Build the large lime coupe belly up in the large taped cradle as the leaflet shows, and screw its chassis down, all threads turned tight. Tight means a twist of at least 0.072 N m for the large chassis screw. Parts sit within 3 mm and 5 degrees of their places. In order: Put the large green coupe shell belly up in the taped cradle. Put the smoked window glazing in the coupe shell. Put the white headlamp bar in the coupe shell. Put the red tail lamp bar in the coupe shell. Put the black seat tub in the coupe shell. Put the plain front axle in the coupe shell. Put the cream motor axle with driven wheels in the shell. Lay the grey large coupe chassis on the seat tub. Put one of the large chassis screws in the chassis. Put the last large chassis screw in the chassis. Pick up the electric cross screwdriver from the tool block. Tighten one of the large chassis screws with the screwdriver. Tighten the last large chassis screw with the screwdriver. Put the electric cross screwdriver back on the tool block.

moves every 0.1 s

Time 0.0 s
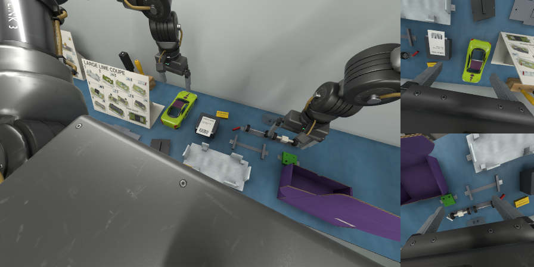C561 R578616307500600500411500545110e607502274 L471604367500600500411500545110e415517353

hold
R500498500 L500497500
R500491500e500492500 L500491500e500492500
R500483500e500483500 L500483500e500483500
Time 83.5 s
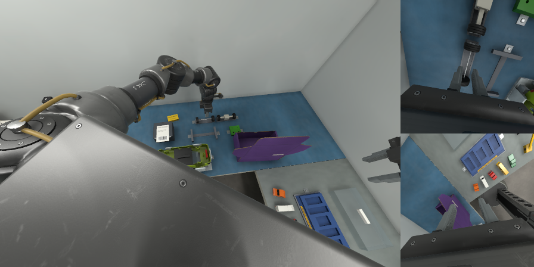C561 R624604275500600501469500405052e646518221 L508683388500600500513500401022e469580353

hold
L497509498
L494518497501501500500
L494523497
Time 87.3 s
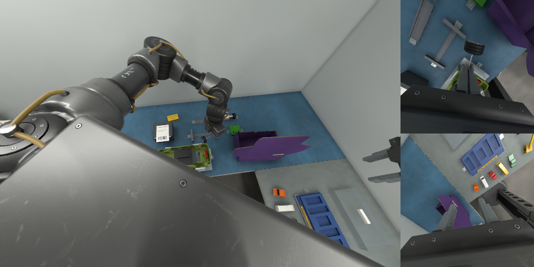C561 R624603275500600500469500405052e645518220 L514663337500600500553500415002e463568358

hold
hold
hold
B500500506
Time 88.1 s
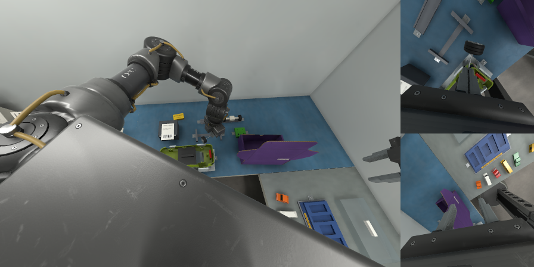C561 R624604276500600501469501405052e645518221 L514663337500600500553500415002e462568358

R498499502 L498500501 B500500564
R499500501 B500500571
R499500501 L499500500 B500500576
B500500579
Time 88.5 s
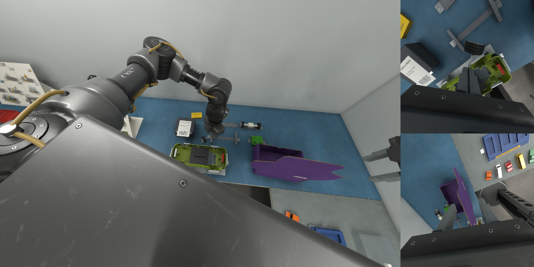C561 R624603276500600500469500405052e645517221 L513663337500600500553500415002e462568358

B500500583
L499500500 B500500581
B500500578
B500500572
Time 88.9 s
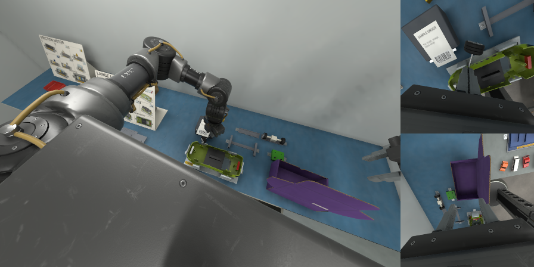C561 R624603276500600500469500405052e645517221 L513663337500600500553500415002e462568358

B500500564
B500500556
B500500546
R501500498 L501499499 B500500534
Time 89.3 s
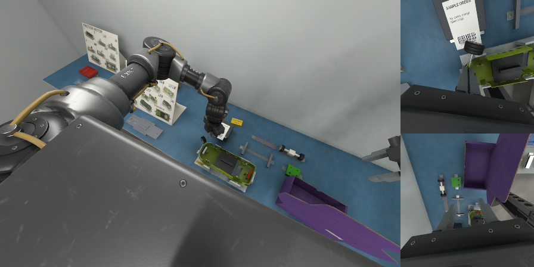C561 R624603276500600500469500405052e646517221 L513663337500600500553500415002e462568358

B500500520
R501500498 B500500508
R501500497 L502499499
hold
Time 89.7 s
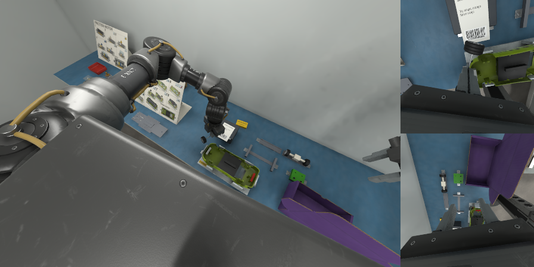C561 R624603275500600500469500405052e646518220 L514663337500600500553500415002e463568358

hold
hold
hold
L499492500500499500500
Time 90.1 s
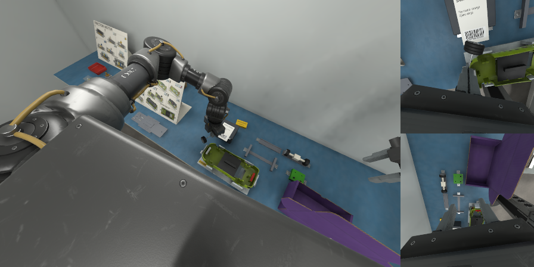C561 R624603275500600501469500405052e646518220 L514663337500600500553500415002e463568358

L500484496500497500500e503485502
L502486484500492500500e511483500
L504497471500486500500e518495496
L505511462500480500500
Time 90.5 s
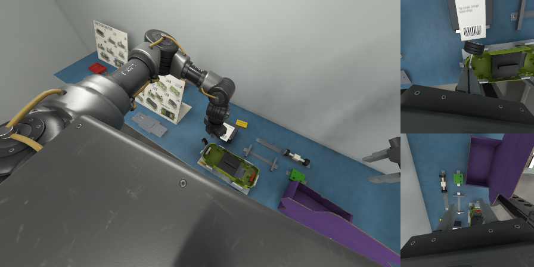C561 R624604275500600501469500405052e646518220 L514659332500600500562500421002e466564358

L505520460500477500500e524520489
L504526465499478500500e524518488
L502528474499482500500e517519489
L501526486500489500500
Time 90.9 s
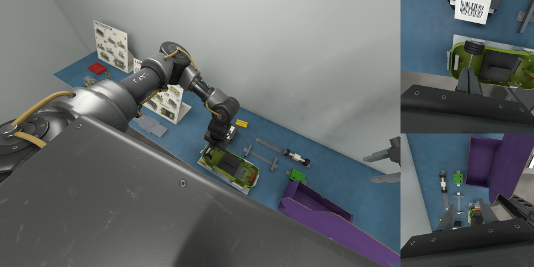C561 R624603275500600501469500405052e645518220 L516668318500600500582500442002e475572354

L500521495
L499512500500499500500
hold
L500500500
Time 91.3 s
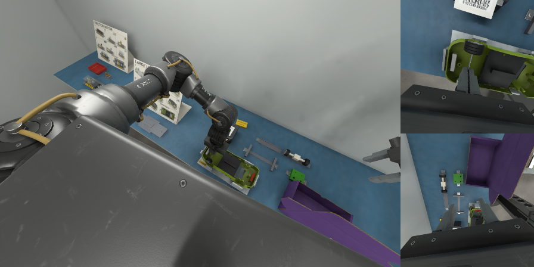C561 R624603275500600501469500405052e646518220 L516674317500600500584500446002e475576352

hold
hold
L503506499
L505513498500501500500
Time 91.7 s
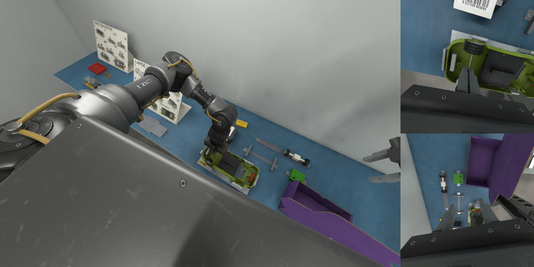C561 R624603275500600501469500405052e646518221 L517675317500600500584500446002e475577352

L504517498
L501515500
L500513500
L500511500
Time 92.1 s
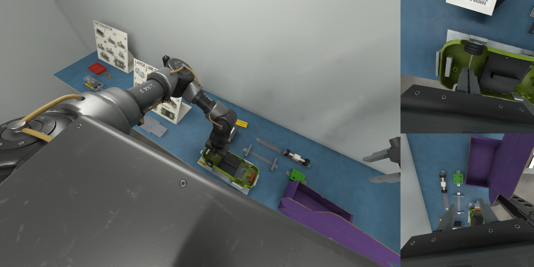C561 R624603275500600501469500405052e645518220 L518681316500600500584500445002e476581350

L499509500
L499506500
hold
hold
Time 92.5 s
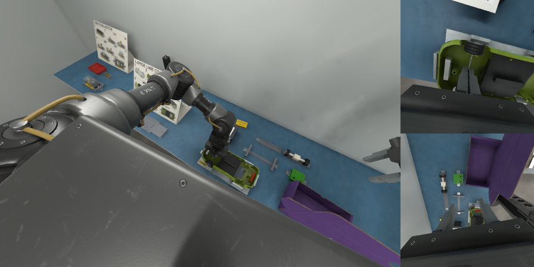C561 R624603275500600501469500405052e646518220 L517684316500600500584500445002e476583349

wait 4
L499500500
hold
hold
hold
L500500500500500500513
hold
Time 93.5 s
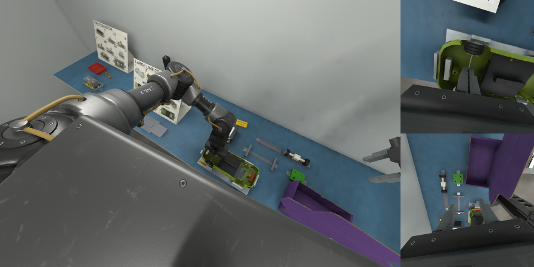C561 R624603275500600501469500405052e646518220 L517684316500600500584500445007e476583349

hold
hold
R501505503500498500496 L500493500
R503514509500495500500 L500482500
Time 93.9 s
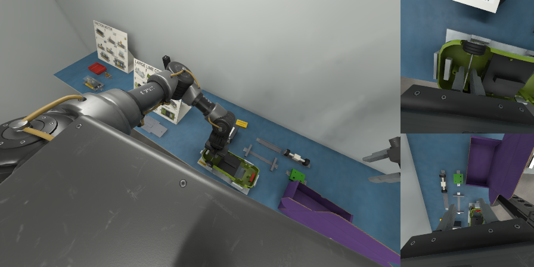C561 R624604276500600501470501405052e646518221 L517683316500600500584500445015e476583349

R507525516500490500500 L499469501500498500500
R510534522500486500500 L496458503500495500500
R511541527500481500500 L491451508500489500500e491464514
R512545530500477499500 L481451514500481500500e481459517
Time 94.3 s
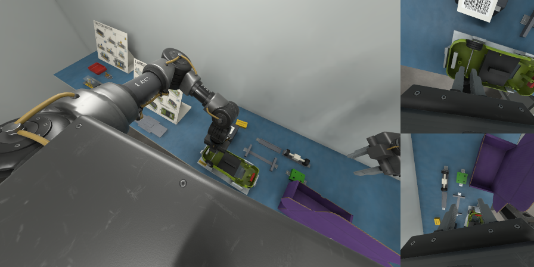C561 R628617284499600500488500401048e646524230 L516668318501600500587499452015e474572354

R512547531501474499500e498530533 L472454519500474500500e474453518
R511547531501473500500 L467457523499470500500e464454517
R511547530501472500500 L464459525499467501500
R513547530501471499500e492535531 L462461526499465501500
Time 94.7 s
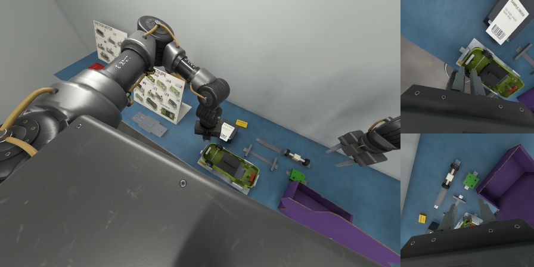C561 R633636296499600499525500403048e644536244 L504650326501600500599499489015e460555360

R513547531501471499500 L462464527500464501500e452462507
R512547531501471500500 L462464528500462501500e451458503
R512547530501472500500e483538532 L462464527499461501500e449461498
R512548529501473499500 L461464527499461500500e445468494
